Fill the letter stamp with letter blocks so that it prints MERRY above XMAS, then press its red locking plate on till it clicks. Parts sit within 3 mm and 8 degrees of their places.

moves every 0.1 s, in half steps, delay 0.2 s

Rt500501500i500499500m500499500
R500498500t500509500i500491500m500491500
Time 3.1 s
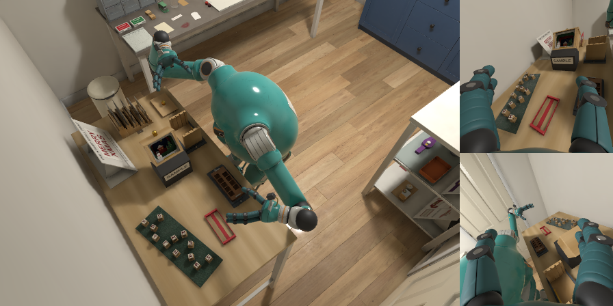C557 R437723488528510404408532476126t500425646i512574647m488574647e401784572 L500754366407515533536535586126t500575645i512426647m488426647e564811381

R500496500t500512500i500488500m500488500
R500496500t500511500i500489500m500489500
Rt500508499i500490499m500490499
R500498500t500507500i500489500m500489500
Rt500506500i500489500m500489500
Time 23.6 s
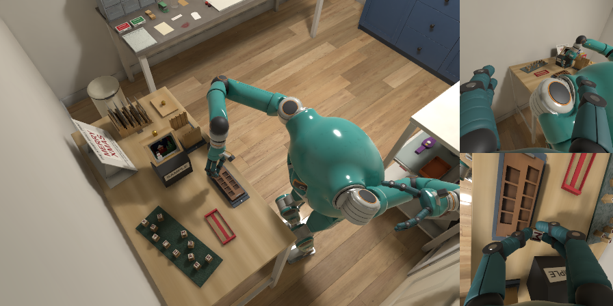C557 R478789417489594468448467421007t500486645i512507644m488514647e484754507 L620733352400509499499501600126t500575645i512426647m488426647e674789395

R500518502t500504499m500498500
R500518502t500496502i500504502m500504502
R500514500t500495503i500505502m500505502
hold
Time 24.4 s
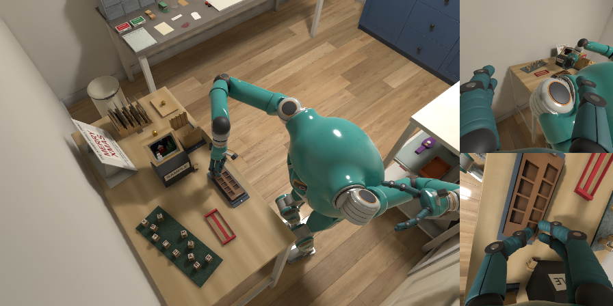C557 R479793420490594468453467418006t500487646i512511646m488511646e486756511 L620733352400509499499501600126t500575645i512426647m488426647e674789395

R500476500t500483500i500518500m500518500
R500472498500504498500
R502478496498512496500m500511500
R500470494496524494500
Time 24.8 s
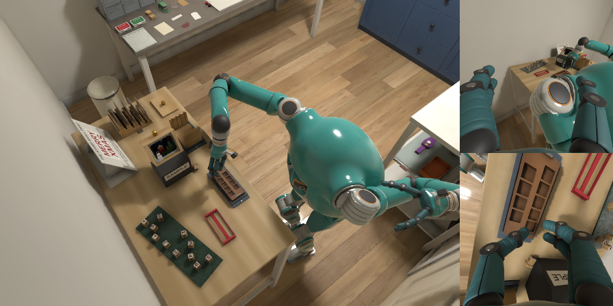C557 R479790420490594468453467418028t500477646i512522647m488522647e486755511 L620733352400509499499501600126t500575645i512426647m488426647e674789395

R498454492494538488500
R490442498492552484500
R482434508488560484500
R472440522484564486500
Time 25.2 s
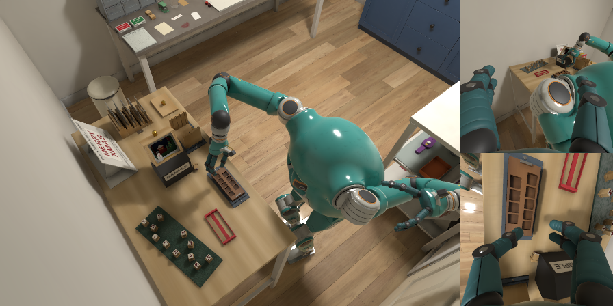C557 R479782419489594467433468433041t500470646i512529646m488529647e485752509 L620733352400509499499501600126t500575645i512426647m488426647e674789395

R464456540482566488500
R458480550482566490500e538484560
R454504556480566492500e548488566
R456522556478566494500e554492566
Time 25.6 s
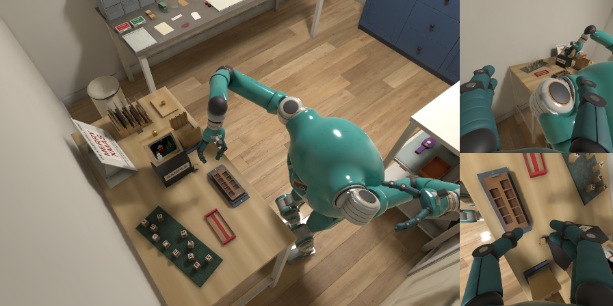C557 R472770425481591463407471477042t500470646i512529646m488529647e488746514 L620733352400509499499501600126t500575645i512426647m488426647e674789395

R460536552478566498500e554494560
R462548546478566502500e550496550
R466554538478566506500e540494536
R470562528480566508500e516508516
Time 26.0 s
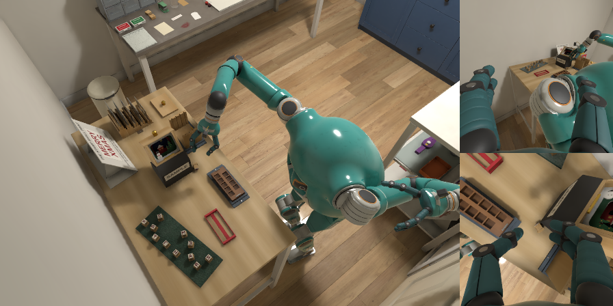C557 R462776437464585462408475530042t500470646i512529646m488529647e500744528 L620733352400509499499501600126t500575645i512426647m488426647e673789395

R472568516482566510500
R478568498484562510500
R486554478486554512500
R496536472490544512500
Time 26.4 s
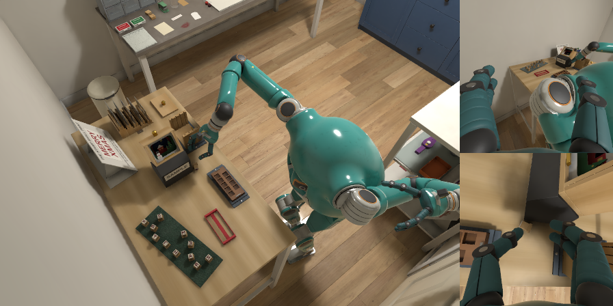C557 R455790442443577473436478573042t500470646i512529646m488529647e503746532 L620733352400509499499501600126t500575645i512426647m488426647e674789395

R500520474494530510500
R502510482496518506500
R500506492498510502500
R500502496
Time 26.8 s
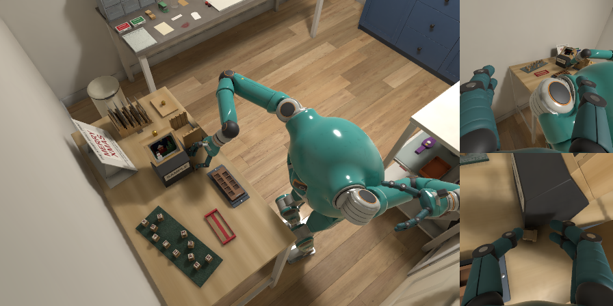C557 R454797437431571486461480590042t500470646i512529646m488529647e492759521 L620733352400509499499501600126t500575645i512426647m488426647e674789395

hold
hold
R500502500
R502512498500498500500
R504526496500494500500
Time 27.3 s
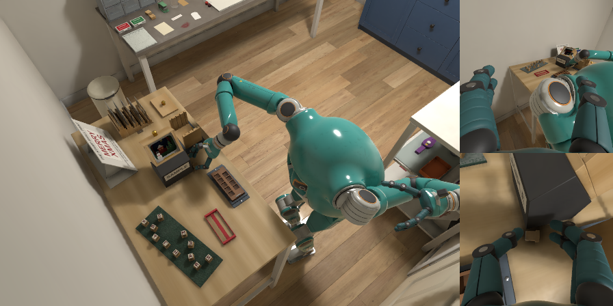C557 R454797436431571487463480591042t500470646i512529646m488529647e490761518 L620733352400509499499501600126t500575645i512426647m488426647e674789395

R500530494
R496526494
R494518496
R496514498
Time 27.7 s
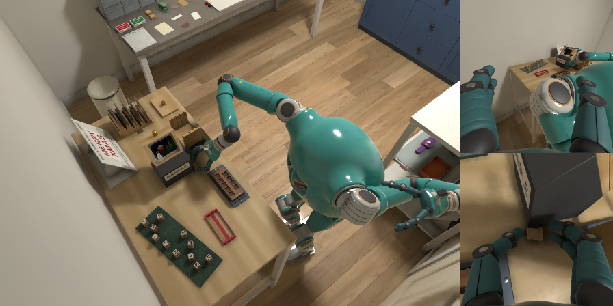C557 R454802435431571486461480590042t500470646i512529646m488529647e490763518 L620733352400509499499501600126t500575645i512426647m488426647e674789395

R498508498
hold
R500500500
hold
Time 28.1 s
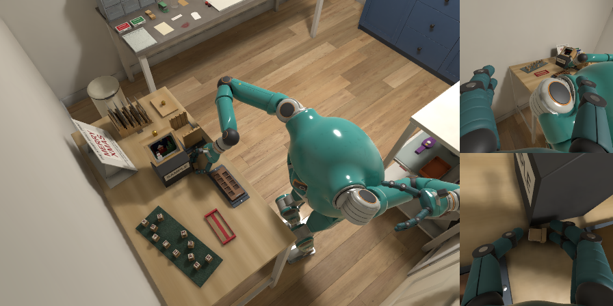C557 R453805435431571486461480590042t500470646i512529646m488529647e490765518 L620733352400509499499501600126t500575645i512426647m488426647e674789395

hold
Rt500509500i500492500m500491500
Rt500511500i500488500m500489500
Rt500502500i500499500m500498500
Rt500505498i500496499m500496499
Rt500501500i500499500m500499500
Rt500506499i500496500m500495499
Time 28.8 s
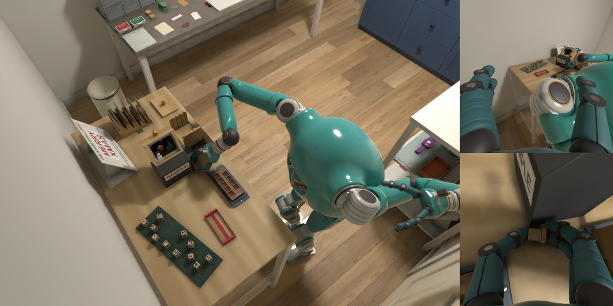C557 R453805435431571485461480590026t500478646i512521647m488522647e490765518 L620733352400509499499501600126t500575645i512426647m488426647e674789395

Rt500507498i500494499m500494498
R500498500t500509497i500494498m500492498
R502490502
R508478504i500497499m500491498
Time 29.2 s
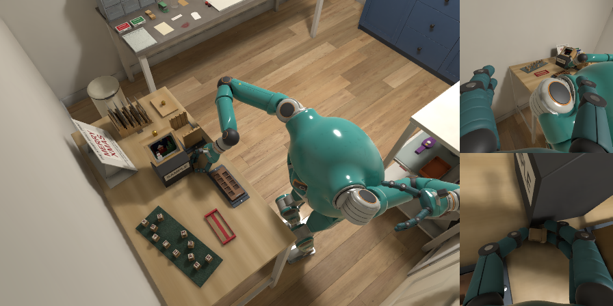C557 R453805435431571486461480590024t500480645i512520646m488522647e490765518 L620733352400509499499501600126t500575645i512426647m488426647e674789395

R516468500
R524462490i500498500m500490497e490480484
R536464470i500499500e476488458
R542472452
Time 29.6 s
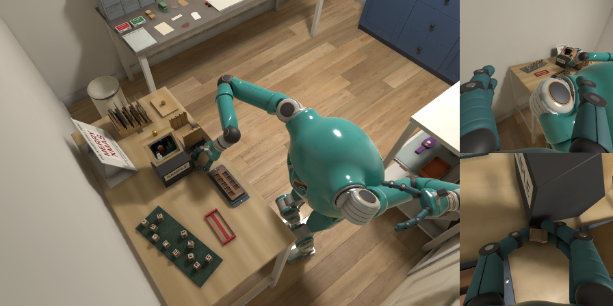C557 R455801435431571486461480590020t500481645i512515645m488522647e490763518 L620733352400509499499501600126t500575645i512426647m488426647e674789395

R534482434
R520490422502502500500e458502398
R494502424502510502500e466482402
R470512432500520502500e476472410
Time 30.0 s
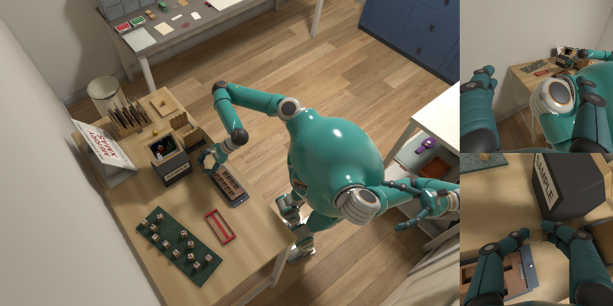C557 R463794425431571485461481590020t500481645i512515645m488522647e482763505 L620733352400509499499501600126t500575645i512426647m488426647e674789395

R456524432500524500500e484470410
R454530430500524500500e490468410
R468524450498518500500e496482436
R486520478498508500500
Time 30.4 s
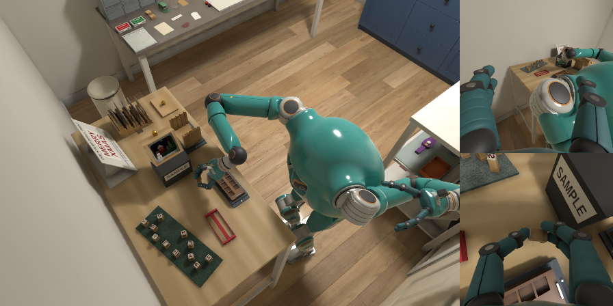C557 R458797409429571495473479594020t500481645i512515645m488522647e476758483 L620733352400509499499501600126t500575645i512426647m488426647e674789395

R496520494
R500522500
R498518500
R500512500
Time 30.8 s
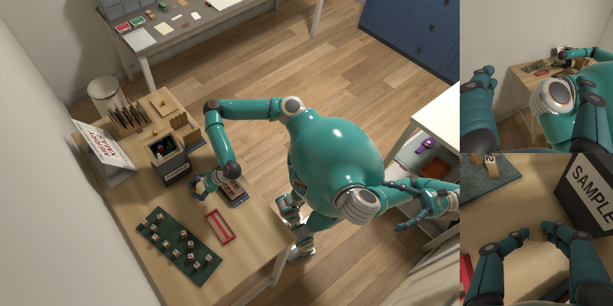C557 R453802402429571501481480596020t500481645i512515645m488522647e476756474 L620733352400509499499501600126t500575645i512426647m488426647e673789395

R500508500
hold
hold
hold
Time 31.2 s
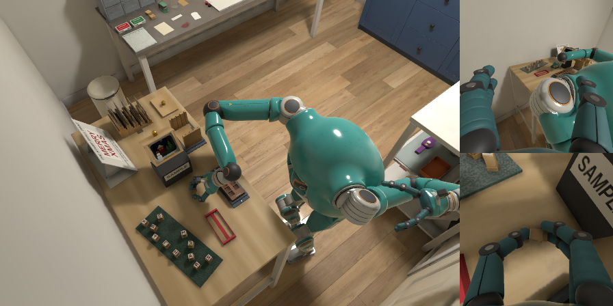C557 R453805402429571500481480596020t500481645i512515645m488522647e476758474 L620733352400509499499501600126t500575645i512426647m488426647e673789395

hold
Rt500503499m500495498
Rt500501500m500499500
Rt500498500i500502500m500502500
Rt500497500i500503500m500503500
Rt500496500i500505500m500504500
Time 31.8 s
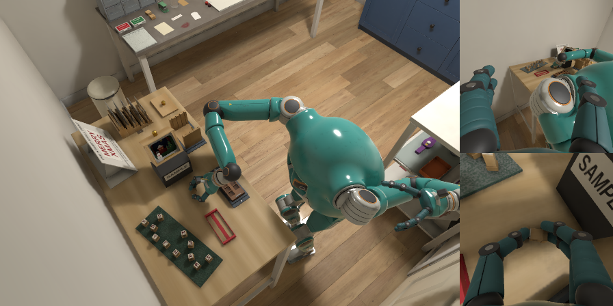C557 R453805402429571500481480596021t500481645i512515645m488523647e476758474 L620733352400509499499501600126t500575645i512426647m488426647e673789395

Rt500494500i500508501m500505500
Ri500508502m500503500
Rt500496501i500507502m500501500
Rt500497501
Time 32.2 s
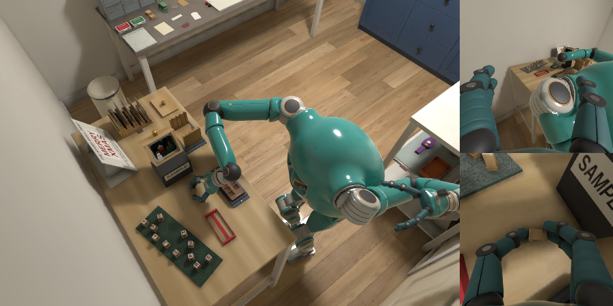C557 R453805402429571500481480596031t500476645i512521645m488527647e476758474 L620733352400509499499501600126t500575645i512426647m488426647e673789395

Ri500503500
Rt500499500i500502500
hold
R500492500
R500480500
R500470500e500474500
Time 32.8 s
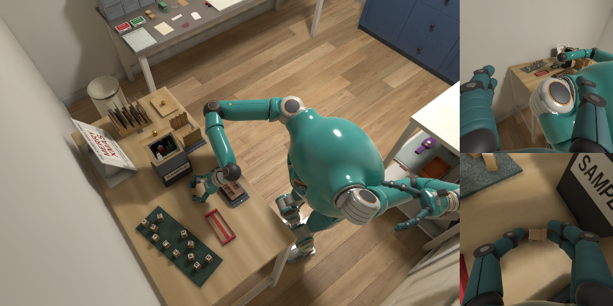C557 R453805402429571500481480596038t500472646i512527646m488528647e476758474 L620733352400509499499501600126t500575645i512426647m488426647e673789395

R500464500e502458500
R502466500500496498500e504456504
R500480500500490494500
R500492502502478488500
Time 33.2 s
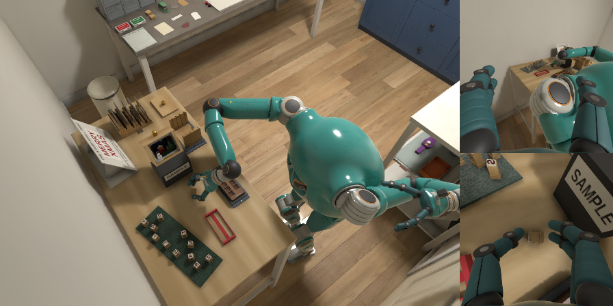C557 R453799402429570501481480596038t500472646i512527646m488528647e476753474 L620733352400509499499501600126t500575645i512426647m488426647e674789395

R498492500502462482500
R498492502504450474500
R498490502508442470500
R498490500512436470500
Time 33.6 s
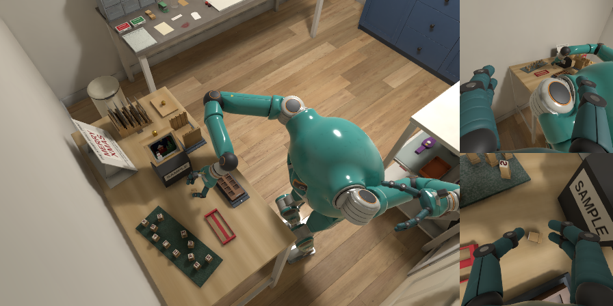C557 R453796402436576490463481591038t500472646i512527646m488528647e477748482 L620733352400509499499501600126t500575645i512426647m488426647e674789395

R498492498516434472500
R496494496520434474500
R498496496524434476500
R500496494526434480500
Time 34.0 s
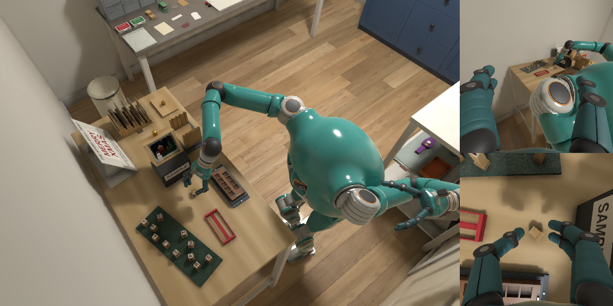C557 R454794402464589474423487562038t500472646i512527647m488528647e479747492 L620733352400509499499501600126t500575645i512426647m488426647e674789395

R500500494528434484500
R500502494530434488500
R500504496532434492500
R502504494532438496500
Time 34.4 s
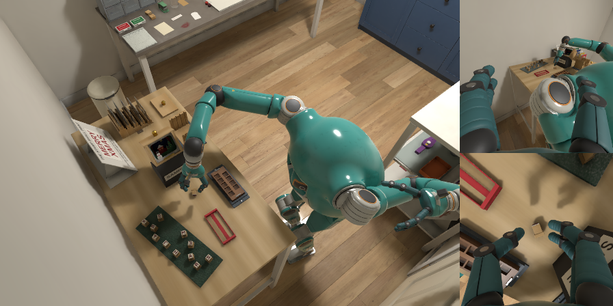C557 R454794401491598481401494515038t500472646i512527647m488528647e477746484 L620733352400509499499501600126t500575645i512426647m488426647e674789395

R502506494528446500500
R500506496522458502500
R500504498516470504500
R500502500510482504500
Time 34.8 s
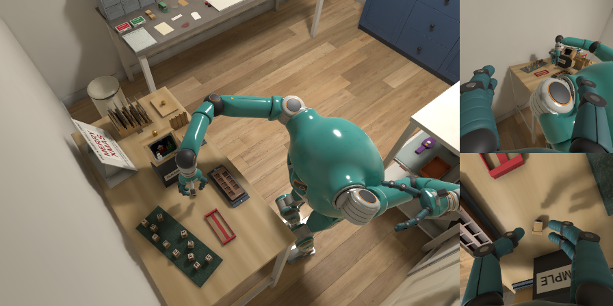C557 R454795400499600502405500469038t500472646i512527647m488528647e477745470 L620733352400509499499501600126t500575645i512426647m488426647e674789395

R502502500504490502500
hold
hold
hold
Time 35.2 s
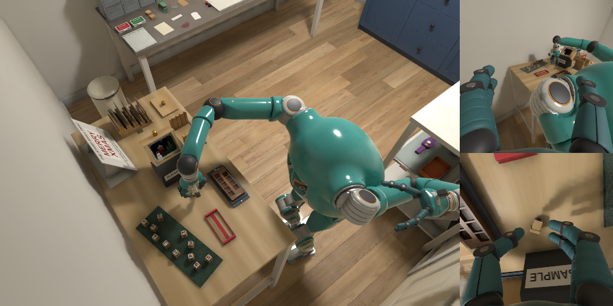C557 R454796400496599510411501454038t500472646i512527647m488528647e477745466 L620733352400509499499501600126t500575645i512426647m488426647e674789395

hold
R498514498500498500500t500501500i500499500m500498500
R496530498t500505499i500497499m500496499
R496538498t500503500i500497500
R498536500i500498500
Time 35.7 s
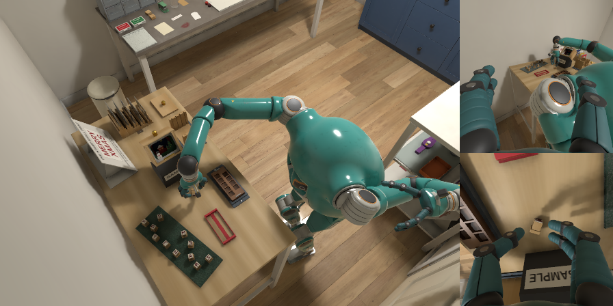C557 R454797400496599509412501453038t500472646i512527647m488527647e477745466 L620733352400509499499501600126t500575645i512426647m488426647e674789395

R500528500t500504499i500496500m500496499
R500518500500500498500t500501500i500500501m500499500
R500508500t500504499i500497500m500497500
R500504500t500500501i500499500m500500501
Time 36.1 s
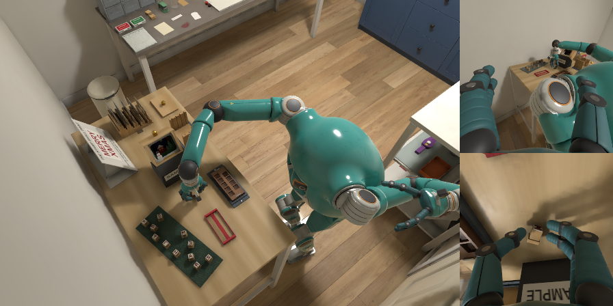C557 R454804400496599510412501453031t500475645i512524646m488524646e476749466 L620733352400509499499501600126t500575645i512426647m488426647e674789395

Rt500504499i500496499m500498500
Rt500499501i500501500m500501501
Ri500501500
Rm500501500
Rt500504500i500496500m500495500
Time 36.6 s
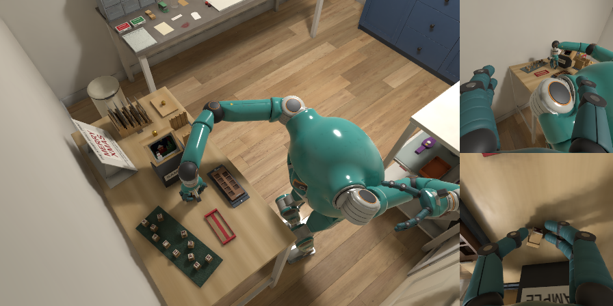C557 R454806400497600510412502453027t500478645i512522646m488522647e476750466 L620733352400509499499501600126t500575645i512426647m488426647e674789395

R502502500500500502500t500505500i500489500m500489500
R502504500t500505500
Rt500505500i500495500m500494500
Rt500505500i500497500m500497499
Rt500501499m500498499
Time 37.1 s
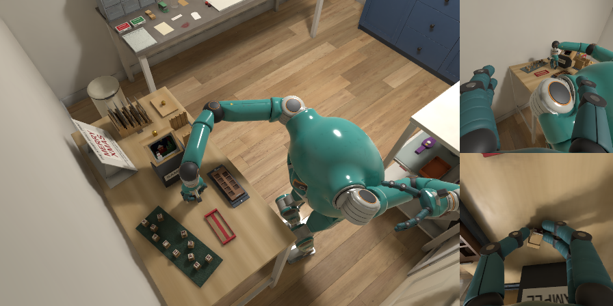C557 R454806400496599510412501452016t500482646i512515647m488515647e476750466 L620733352400509499499501600126t500575645i512426647m488426647e674789395

Rt500503498i500497499m500495498
Rt500506497i500495498m500492497
R500498500t500508497i500495498m500491497
R500488500
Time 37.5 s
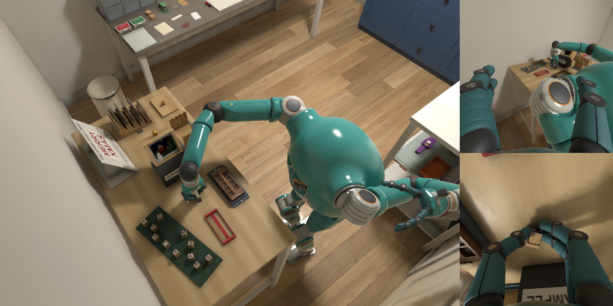C557 R454806400496599510412501453012t500483645i512512646m488514647e476750466 L620733352400509499499501600126t500575645i512426647m488426647e674789395

R500474500i500497499
R500460500m500491497
R500452500m500490497
R500464500494502498500
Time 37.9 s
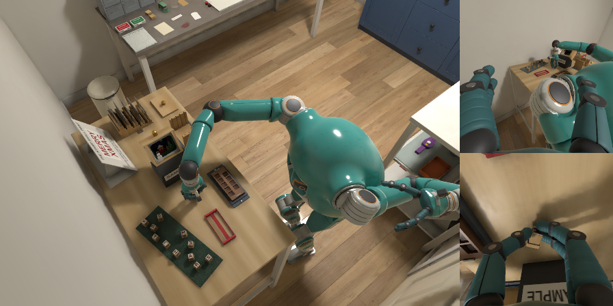C557 R454803400496599510412501453008t500485645i512508645m488514647e477749466 L620733352400509499499501600126t500575645i512426647m488426647e674789395

R498480500484508496500
R498486504470516496500e498500558
R498484506456524496500
R496488508442530498500
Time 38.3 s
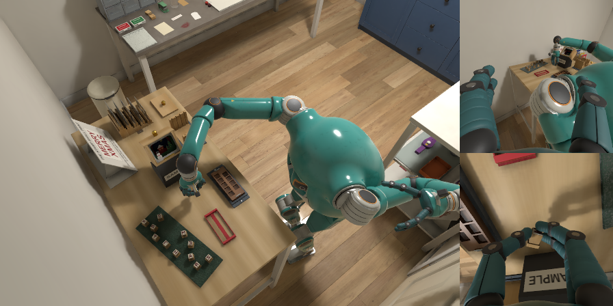C557 R454796400498600504411500455007t500485645i512507644m488513647e477746468 L620733352400509499499501600126t500575645i512426647m488426647e674789395

R496494508434532502500
R496504508432534506500
R496514506434534512500
R498522504440530516500
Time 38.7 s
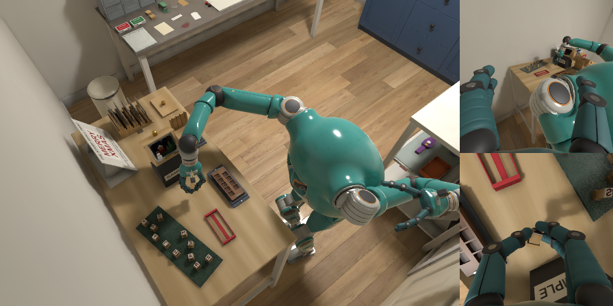C557 R453793400495593464403486478007t500485645i512506644m488513647e478750491 L620733352400509499499501600126t500575645i512426647m488426647e674789395

R500524504450526516500
R502520502464518514500
R502516500476512510500
R502512500486506506500
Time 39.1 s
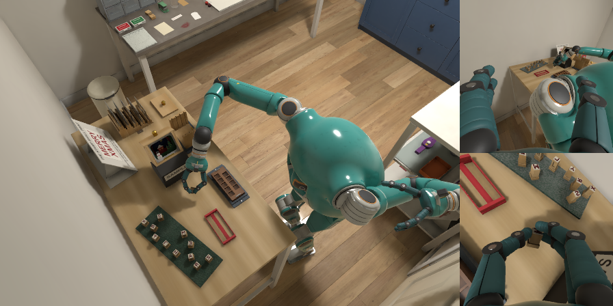C557 R452796400473568432404473510007t500485645i512506644m488513647e486759513 L620733352400509499499501600126t500575645i512426647m488426647e674789395

R500508500494502502500
R500514500
R500522500
R500520500
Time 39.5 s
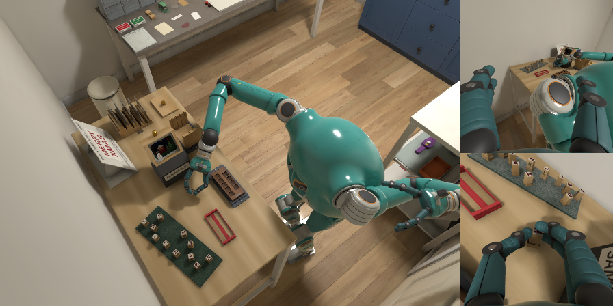C557 R452798400466558426407470519007t500485645i512506644m488513647e489763517 L620733352400509499499501600126t500575645i512426647m488426647e674789395

R500512502t500506498m500489496
R502506504
R502504508
R502504512
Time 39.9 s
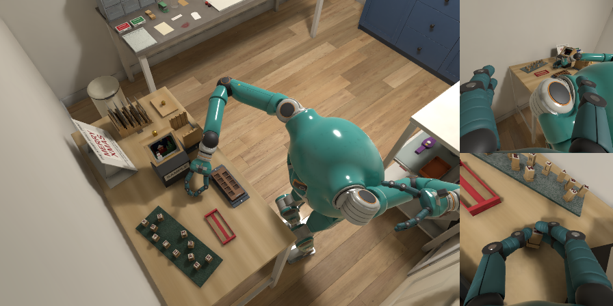C557 R453802400466558426407470519007t500485645i512506644m488513647e489765517 L620733352400509499499501600126t500575645i512426647m488426647e674789395

R504506512
R504506510
R504506508
R502506506
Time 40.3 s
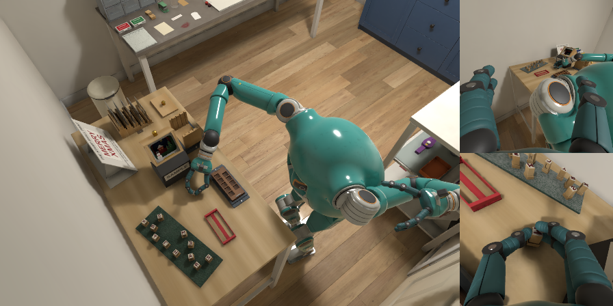C557 R453802402466558426407470519007t500485645i512506644m488513647e490764519 L620733352400509499499501600126t500575645i512426647m488426647e674789395

hold
hold
hold
Rt500503499m500494498
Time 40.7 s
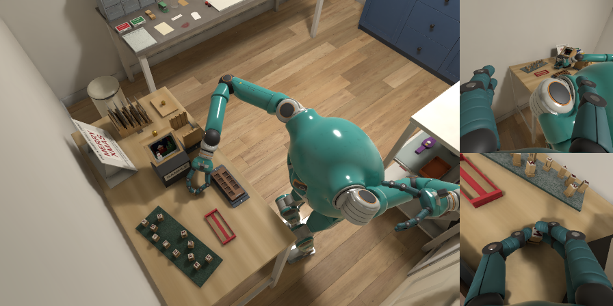C557 R454803404466557426407470519007t500485645i512506644m488513647e491764520 L620733352400509499499501600126t500575645i512426647m488426647e674789395

Rt500499500m500499500
Rt500498500i500502500m500502500
Rt500497500i500503500m500503500
R500502500t500496500i500505501m500504500
R500502500t500493500i500512501m500509499
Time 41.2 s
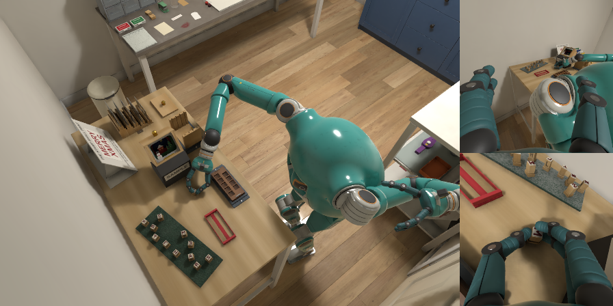C557 R454803404466558426407470519009t500484645i512506644m488514648e491764520 L620733352400509499499501600126t500575645i512426647m488426647e674789395

Rt500496500i500515502m500506499
Ri500516502
Rt500499501i500513503
Ri500504502
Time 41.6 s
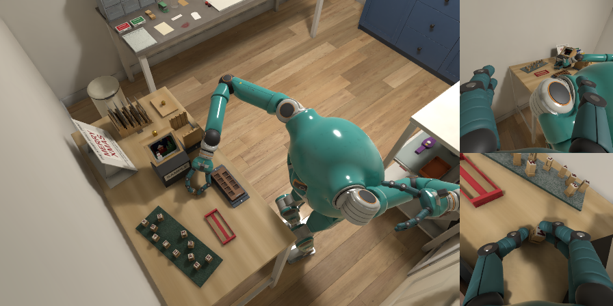C557 R454803404466558426407470519023t500478645i512515644m488521647e491764520 L620733352400509499499501600126t500575645i512426647m488426647e674789395

Ri500499501
R500498500i500496500
R500492500
R500482500
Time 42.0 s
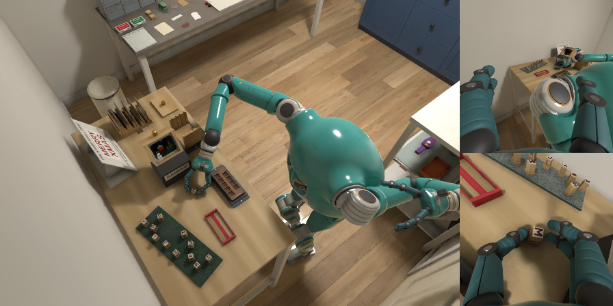C557 R454804404466558426407470519029t500477646i512525647m488522647e491764520 L620733352400509499499501600126t500575645i512426647m488426647e674789395

R500472500
R500464500e500476500
R500466498e500476500
R500472500
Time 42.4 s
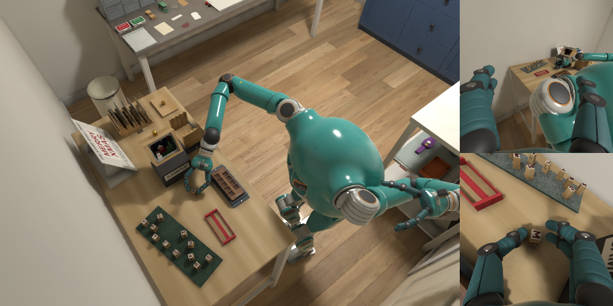C557 R454800404466558426407470519028t500477646i512522647m488522647e491763520 L620733352400509499499501600126t500575645i512426647m488426647e674789395

R500482500
R500492500
hold
R500500500
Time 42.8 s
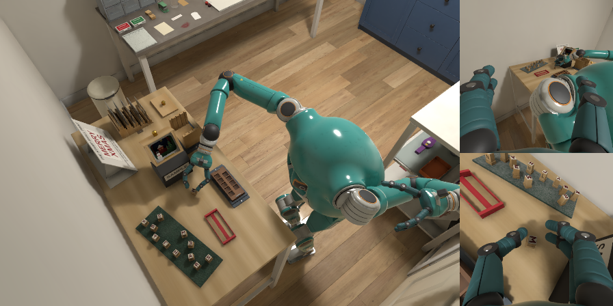C557 R454794404466558426407470519028t500477646i512522647m488522647e491759520 L620733352400509499499501600126t500575645i512426647m488426647e674789395

hold
R498502498512500496500
R496506494532498486500
R496508490550494478500
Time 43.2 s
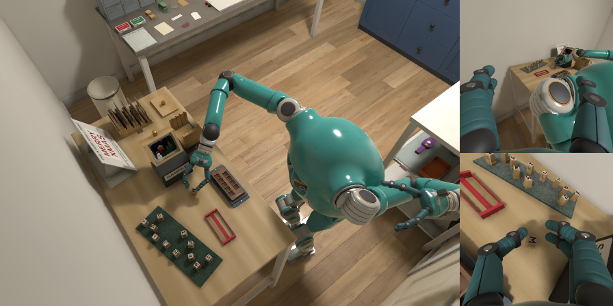C557 R454794404466559427406470519028t500477646i512522647m488522647e491759520 L620733352400509499499501600126t500575645i512426647m488426647e673789395

R496510488562492476500
R498508490554494480500
R500504494532496490500
R500502500514498496500
